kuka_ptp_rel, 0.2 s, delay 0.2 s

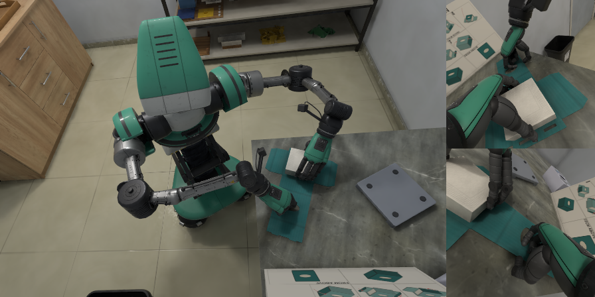R joints 116 13 -87 88 76 -65 39, 565 128 -5, 0 -1 -100, 76 65 -1, 12, tips 17 28 106, 17 66 107, 6 44 67, -10 40 60, -21 40 54. L joints 68 75 -29 106 113 -82 -20, 492 279 29, -14 -16 -98, -62 78 -4, 96, tips 16 14 123, 21 -100 125, 4 -99 125, -13 -97 122, -28 -98 105. Torso joints 118. Base. Camera 791 -95 834, -53 17 -83, 47 87 -12

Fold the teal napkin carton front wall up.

R: PTP_REL {A1 0.97, A2 -0.69, A3 -0.33, A4 0.03, A5 -0.66, A6 -1.09, A7 0.20}
R: GRIP(9.2)
L: PTP_REL {A1 -0.04, A2 0.08, A3 0.03, A4 0.08, A5 0.05, A6 0.04, A7 0.01}
L: GRIP(82.6)
L: SET_thumb({thumb_x 0.0, thumb_y 1.0, thumb_z -0.9})
